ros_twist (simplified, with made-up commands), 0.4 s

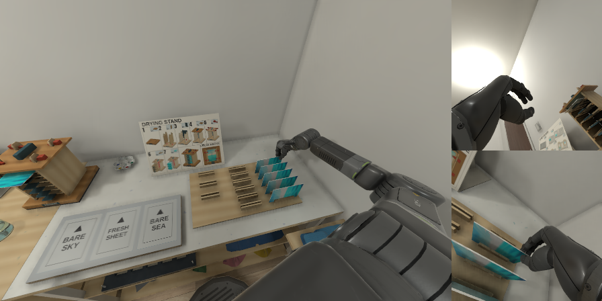R 433 -573 108, 0 0 -100, 96 -27 0, 0, tips 15 40 124, 24 52 126, 6 52 125, -10 40 61, -21 40 55. L 436 532 205, 98 18 0, -3 15 -99, 13, tips 15 -33 124, 24 -61 126, 6 -61 125, -10 -40 66, -22 -39 60. Base. Head -29 42. Camera 63 -41 672, 65 -36 -67, -48 -88 0

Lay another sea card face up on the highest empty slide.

right_twist: {linear: {x: 0.000, y: 0.001, z: 0.065}, angular: {x: 0.00, y: 0.00, z: 0.00}}
right_gripper: {position: 0.000}
right_thumb: {thumb_x: 0.000, thumb_y: 0.000, thumb_z: 0.000}
right_index: {index_x: 0.000, index_y: 0.000, index_z: 0.000}
right_middle: {middle_x: 0.000, middle_y: 0.000, middle_z: 0.000}
right_ring: {ring_x: 0.000, ring_y: 0.001, ring_z: -0.007}
right_little: {little_x: -0.001, little_y: 0.002, little_z: -0.006}
left_twist: {linear: {x: 0.000, y: 0.000, z: 0.000}, angular: {x: 0.00, y: 0.00, z: 0.00}}
left_gripper: {position: 0.013}
left_thumb: {thumb_x: 0.000, thumb_y: 0.000, thumb_z: 0.000}
left_index: {index_x: 0.000, index_y: 0.000, index_z: 0.000}
left_middle: {middle_x: 0.000, middle_y: 0.000, middle_z: 0.000}
left_ring: {ring_x: 0.000, ring_y: 0.000, ring_z: 0.000}
left_little: {little_x: 0.000, little_y: 0.000, little_z: 0.000}
cmd_vel: {linear: {x: 0.000, y: 0.000}, angular: {z: 0.000}}
head: {pan: 0.00, tilt: 0.00}
